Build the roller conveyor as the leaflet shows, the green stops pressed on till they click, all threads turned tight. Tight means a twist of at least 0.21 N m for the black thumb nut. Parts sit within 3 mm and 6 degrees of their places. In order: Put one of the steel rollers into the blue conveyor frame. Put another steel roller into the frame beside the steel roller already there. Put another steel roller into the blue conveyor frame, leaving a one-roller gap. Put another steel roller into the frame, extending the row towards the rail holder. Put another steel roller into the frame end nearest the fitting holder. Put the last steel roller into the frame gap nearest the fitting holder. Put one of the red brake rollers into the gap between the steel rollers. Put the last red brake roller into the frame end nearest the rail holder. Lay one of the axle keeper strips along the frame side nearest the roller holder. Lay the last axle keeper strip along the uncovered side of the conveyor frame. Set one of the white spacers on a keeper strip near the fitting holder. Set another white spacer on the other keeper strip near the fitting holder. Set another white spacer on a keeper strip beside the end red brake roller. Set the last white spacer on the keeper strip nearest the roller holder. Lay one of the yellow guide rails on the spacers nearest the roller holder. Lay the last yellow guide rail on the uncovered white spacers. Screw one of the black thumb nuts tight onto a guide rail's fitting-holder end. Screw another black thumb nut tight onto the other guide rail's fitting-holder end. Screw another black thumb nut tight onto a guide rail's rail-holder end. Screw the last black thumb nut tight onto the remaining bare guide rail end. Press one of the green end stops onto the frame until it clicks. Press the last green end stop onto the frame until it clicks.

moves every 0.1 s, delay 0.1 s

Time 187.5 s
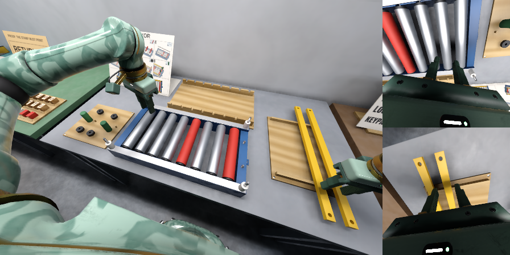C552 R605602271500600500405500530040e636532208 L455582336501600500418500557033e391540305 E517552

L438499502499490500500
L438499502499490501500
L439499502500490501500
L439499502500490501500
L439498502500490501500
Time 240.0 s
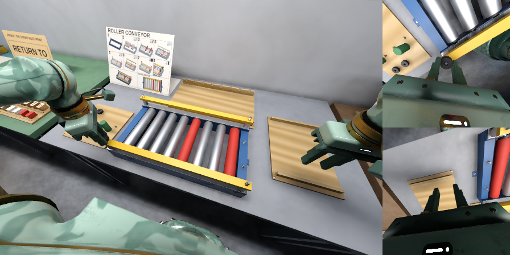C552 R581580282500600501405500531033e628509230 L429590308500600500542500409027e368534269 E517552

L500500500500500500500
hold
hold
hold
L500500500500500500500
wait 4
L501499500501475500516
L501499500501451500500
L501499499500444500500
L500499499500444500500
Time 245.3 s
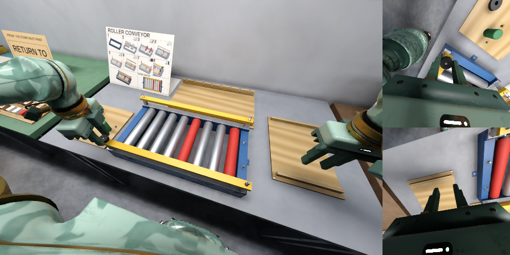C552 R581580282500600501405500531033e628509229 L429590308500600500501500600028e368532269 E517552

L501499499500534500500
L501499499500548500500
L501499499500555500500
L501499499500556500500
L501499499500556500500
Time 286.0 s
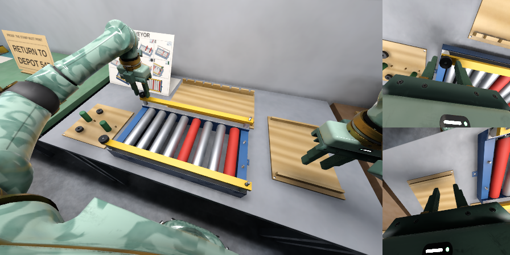C552 R581580282500600501405500531033e628509229 L448590366499600500600501491043e402550312 E517552

L500499499500445499500
L500499500500445499500
L500499500500445500500
L500499499500445500500
L500499499501445500500
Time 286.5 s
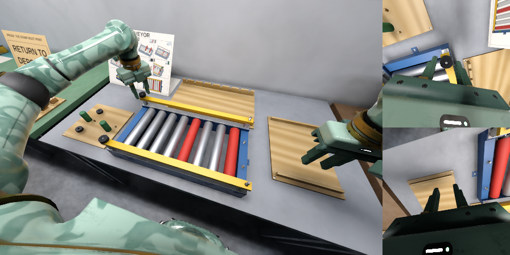C552 R581580282500600501405500531033e628509229 L448590366500600500566500575043e401546312 E517552

L500499500501445500500
L499500500500445499500
L499500499500445499500
L500499499500445500500
L500499499500445500500
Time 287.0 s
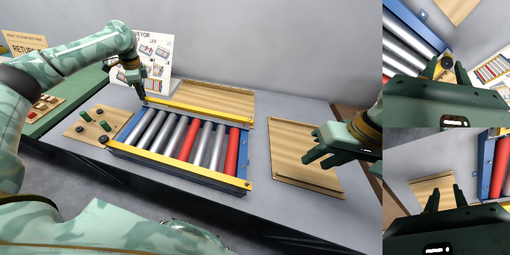C552 R581580282500600501405500531033e628509229 L448590366500600500458500591043e400540312 E517552

L500499500500446500500
L500499500501445500500
L500499499501445500500
L500500499500445499500
L500500499500445499500
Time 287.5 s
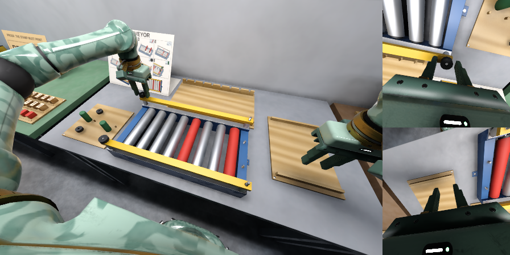C552 R581580282500600501405500531033e628509229 L448590366499600500402499520043e400537312 E517552

L500499499500445500500
L500499499500445500500
L500499500501453500460
L500499500501491500460
L500500499500533500460
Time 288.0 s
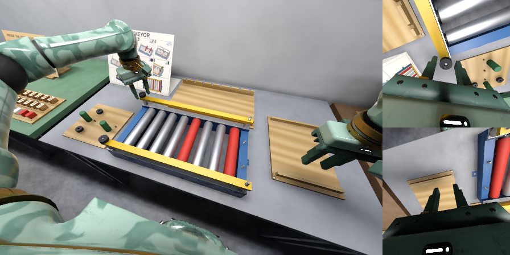C552 R581580282500600501405500531033e628509229 L448590366500600501421500439043e400533312 E517552

L499500499499552500500
L499499500499555500460
L500499500500555500490
L501499500500555500490
L501499500500555500490
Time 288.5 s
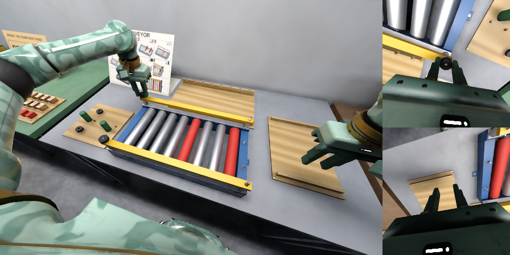C552 R581580282500600501405500531033e628509229 L447590366500600500407500536028e400538311 E517552

L501499500500555500500
L502499500500556500500
L502499500500555500500
L503499499500556500500
L503499499500555500500
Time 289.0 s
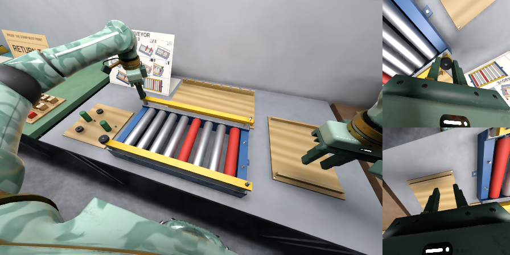C552 R581580282500600501405500531033e628509229 L447590366499600501484499599028e400543311 E517552

L503498498499555500500
L502498498499555500500
L502498498499555500500
L502498498499555500500
L501498498499555500500
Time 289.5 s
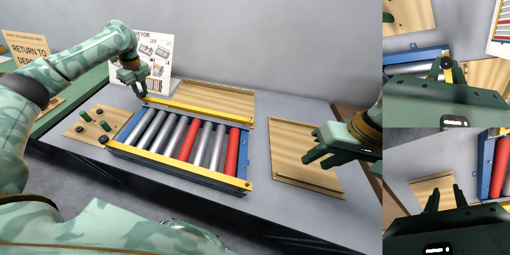C552 R581580282500600501405500531033e628509229 L447590366500600500570500572027e401546311 E517552

L501498498499556500500
L501498498499555500500
L501498498500555501500
L501498498500555501500
L501498498500556501500
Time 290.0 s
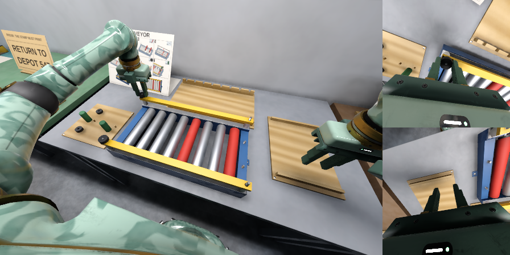C552 R581580282500600501405500531033e628509229 L447590366500600500594500466027e403553311 E517552

L501498498500556501500
L501498498500551501500
L501498498500532500500
L500498498500511500500
hold
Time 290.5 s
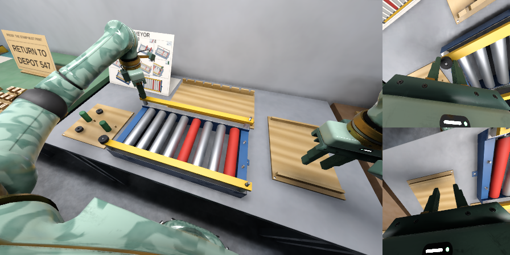C552 R581580282500600501405500531033e628509229 L447590366500600500549500413027e405556311 E517552

hold
L500499499500500500500
hold
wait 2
L500498498500475500516
L500498498500450500500
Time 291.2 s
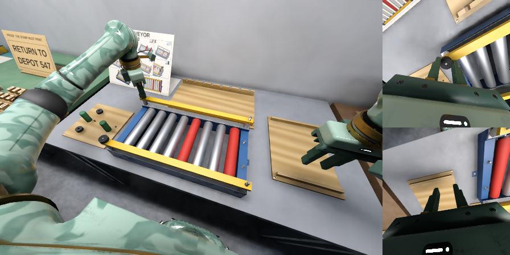C552 R581580282500600501405500531033e628509229 L447590366500600500553500415027e405556312 E517552

L500498498500442500500
L500499499500442499500
L500499500501441499500
L500499500501441500500
L500499499500442500500
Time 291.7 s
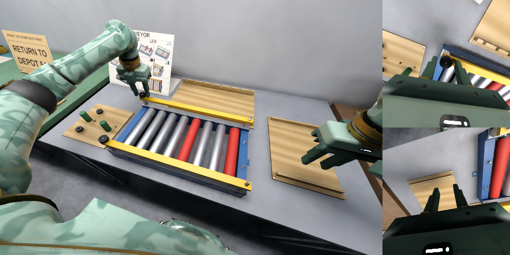C552 R581580282500600501405500531033e628509229 L448590366500600501600500508043e402549312 E517552

L500499499500442499500
L500500500500441499500
L500500500500441500500
L500499499500442500500
L500499499501445500500
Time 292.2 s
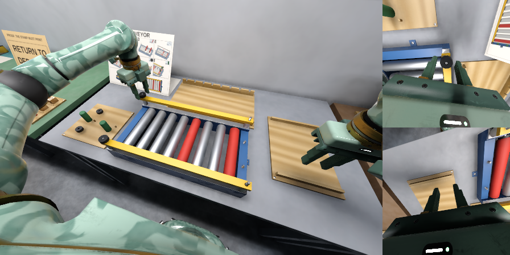C552 R581580282500600501405500531033e628509229 L448590366500600500547500588043e401544312 E517552

L499499499500458500500
L499499500500472500500
L500500500500480500500
L500499499500481500500
L500499499500481500500
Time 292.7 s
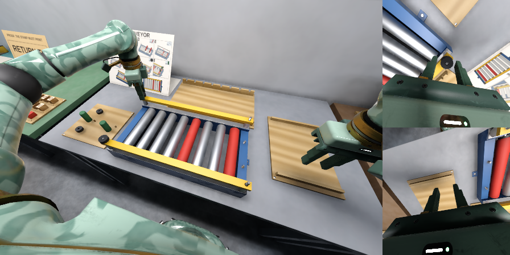C552 R581580282500600501405500531033e628509229 L448590366500600500478500597043e401541312 E517552

L500499499500478500500
L500499500501465499500
L500499500501450499500
L500500499500443500500
L500500499500442500500
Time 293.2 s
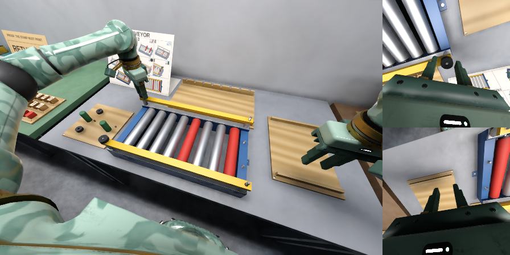C552 R581580282500600501405500531033e628509229 L448590366500600501426500567043e400539311 E517552

L500499500500442500500
L500499499500442500500
L500499499501442499500
L500499499501442500500
L500499500500442500500
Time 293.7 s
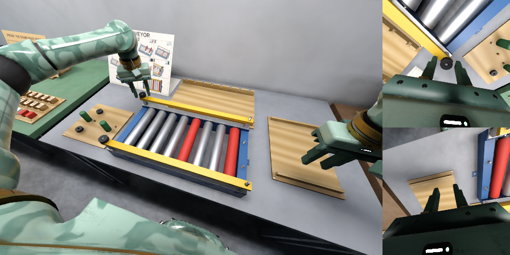C552 R581580282500600501405500531033e628509229 L448590366500600500407500464043e400534311 E517552

L500499500500450499460
L499500499500489500460
L499500499500532500460
L500500499500552500490
L500500499500554500490
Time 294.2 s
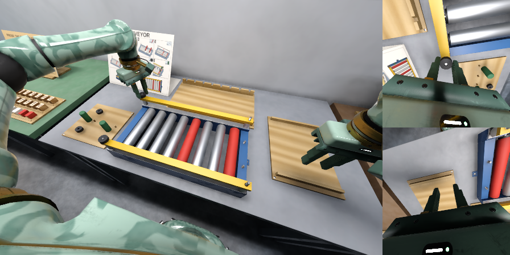C552 R581580282500600501405500531033e628509229 L448590366500600500422500437029e400534311 E517552

L500500499500540500490
L500499499500526500500
L500499499500519500500
L500499499500519500500
L501499499500519500500
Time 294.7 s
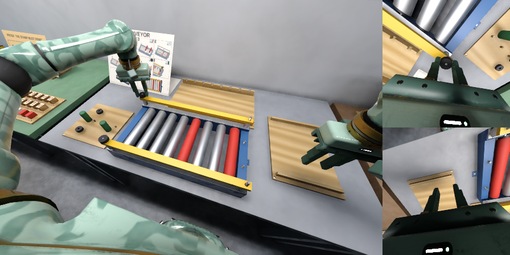C552 R581580282500600501405500531033e628509229 L447590366500600500400500494029e400536311 E517552

L501499499500520500500
L501499499500533500500
L501499499499547501500
L501499499499554501500
L501499499500555500500
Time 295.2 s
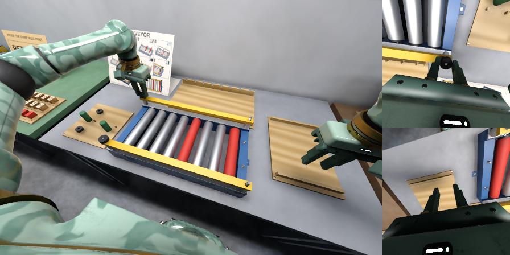C552 R581580282500600501405500531033e628509229 L447590366500600500416500555029e400539311 E517552

L502499499500556500500
L502499499500553500500
L502499499500540500500
L502499498500526500500
L502499498500520500500
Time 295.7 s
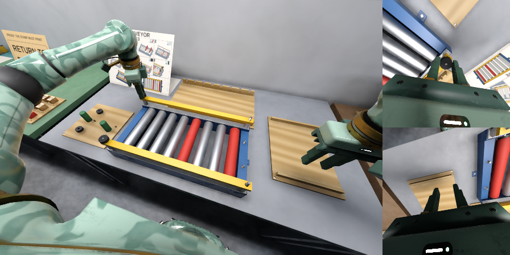C552 R581580282500600501405500531033e628509229 L447590367499600500490500599029e401543311 E517552

L502499498500518500500
L503499498500518499500
L503499498499521499500
L503499498499534500500
L502499498499545500500
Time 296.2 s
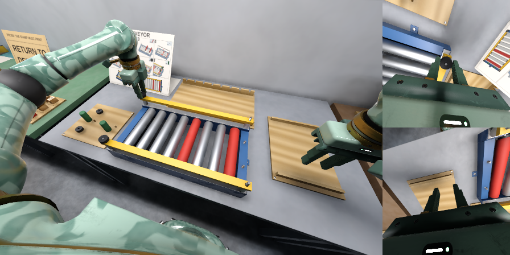C552 R581580282500600501405500531033e628509229 L447590367499600501523500597029e401544311 E517552

L502499498499538500500
L502499497499525500500
L502499497499520500500
L502499497499519500500
L502499497499518500500
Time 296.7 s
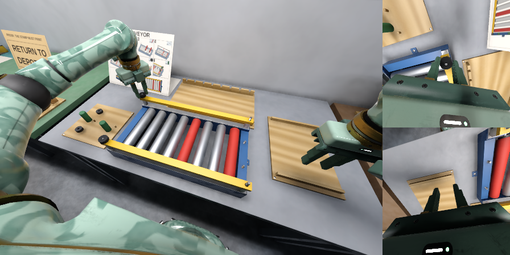C552 R581580282500600501405500531033e628509229 L447590367499600501575500566029e401547311 E517552

L502499497499521500500
L502499497499534500500
L502498497499547500500
L502498497499554501500
L501498497499552501500
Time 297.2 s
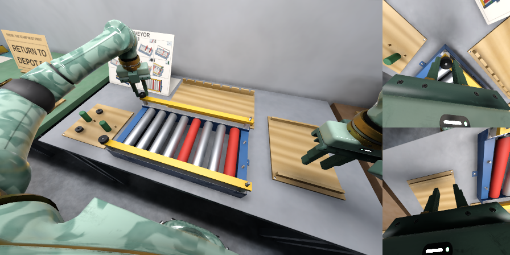C552 R581580282500600501405500531033e628509229 L447590367500600501600500505029e403551311 E517552

L501498497499540501500
L501498497499527500500
L500499499500494500500
hold
hold
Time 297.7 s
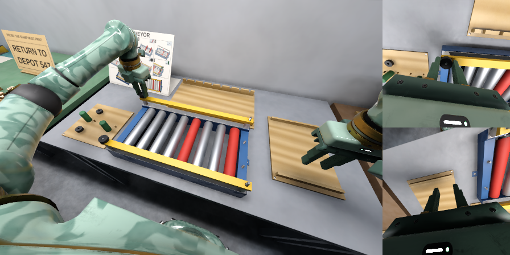C552 R581580282500600501405500531033e628509229 L448590367500600501593500463029e404553312 E517552

hold
hold
L500499499500506500500
L500499499500512500500
L500499499500514500500
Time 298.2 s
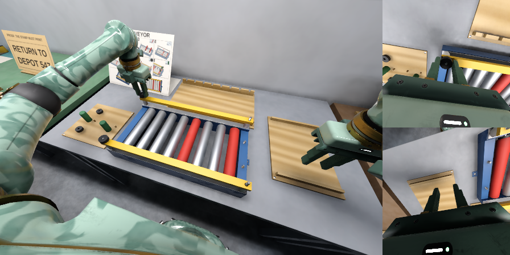C552 R581580282500600501405500531033e628509229 L447590367500600501592500460029e403553312 E517552

L500499499500515500500
L500499499500515500500
L500499499500513500500
L500499499500509501500
hold
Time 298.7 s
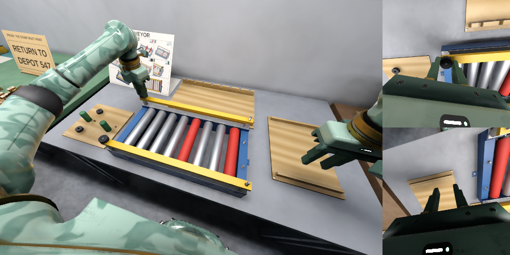C552 R581580282500600501405500531033e628509229 L447590367500600501581500441029e404554312 E517552

hold
hold
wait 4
L500500500500506500500
L500500500500512500500
L500500500500515500500
